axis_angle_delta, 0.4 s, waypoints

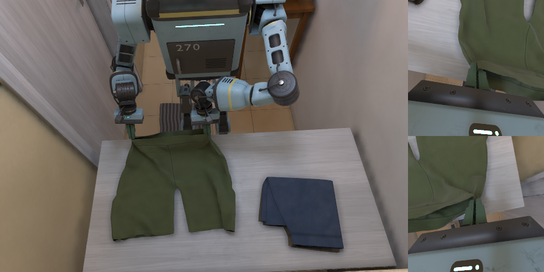R 341 -318 127, 47 -8 -88, 0 -100 9, 3. L 353 11 117, 44 8 -90, 0 -100 -9, 2. Base. Camera 896 7 1153, -46 -1 -89, 4 100 -3

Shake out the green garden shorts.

right position: -3.3 -0.4 -4.7; rotation: 0.18 0.98 0.03 2.6; gripper: 0.4
left position: -3.2 -0.2 -4.1; rotation: -0.13 0.98 0.16 5.6; gripper: 0.0
base: 0.0 0.0 0.0
